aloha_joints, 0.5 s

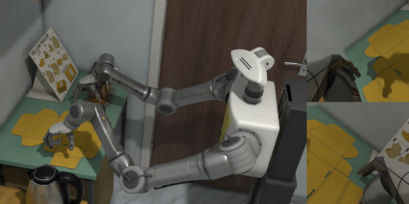R joints 46 21 -3 77 20 -90 11, 781 -324 72, -10 0 -99, 99 1 -10, 104, tips 9 -10 133, 26 112 135, 6 113 135, -11 43 71. L joints 57 12 -32 77 19 -91 43, 781 56 99, -6 1 -100, -100 0 6, 69, tips 12 -9 134, 26 -94 136, 6 -94 135, -11 -44 71. Torso joints 617. Base. Camera 273 1370 1347, 9 -81 -58, -98 -16 8
[0.994, 0.215, -0.560, 1.345, 0.339, -1.581, 0.754, 0.66, 0.012, -0.009, 0.134, 0.026, -0.094, 0.136, 0.006, -0.094, 0.135, -0.011, -0.044, 0.071, 0.809, 0.368, -0.052, 1.347, 0.340, -1.571, 0.192, 1.00, 0.009, -0.010, 0.133, 0.026, 0.112, 0.135, 0.006, 0.113, 0.135, -0.011, 0.043, 0.071, 0.617, 0.000, 0.000, 0.000]

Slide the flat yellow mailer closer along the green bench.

[1.057, 0.188, -0.667, 1.114, 0.422, -1.417, 0.791, 0.66, 0.011, -0.008, 0.134, 0.026, -0.093, 0.136, 0.006, -0.094, 0.135, -0.011, -0.043, 0.071, 0.805, 0.368, -0.063, 1.295, 0.337, -1.520, 0.181, 1.00, 0.009, -0.010, 0.133, 0.026, 0.112, 0.135, 0.007, 0.113, 0.135, -0.011, 0.043, 0.071, 0.617, 0.000, 0.000, 0.000]
